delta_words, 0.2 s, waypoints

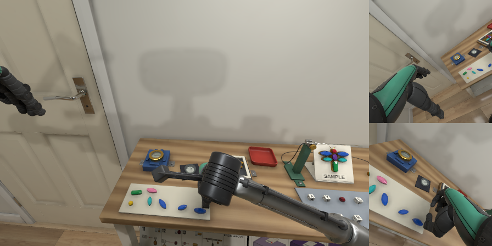R 51 403 285, 0 100 1, 13 -1 99, 8, tips 18 30 107, 18 64 108, 6 43 74, -10 40 66, -22 40 59. L -278 138 219, 0 100 0, -7 0 -100, 96, tips 15 12 123, 21 -106 124, 4 -106 125, -13 -107 122, -28 -104 102. Base. Camera 434, -1 52 85, 100 1 0

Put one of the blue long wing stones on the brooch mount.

R left 22 down 6 near 33 tipnear 1 cw 1 open 1t500500500i500500500m500500500r500500500l500499501 L right 0 B500500500
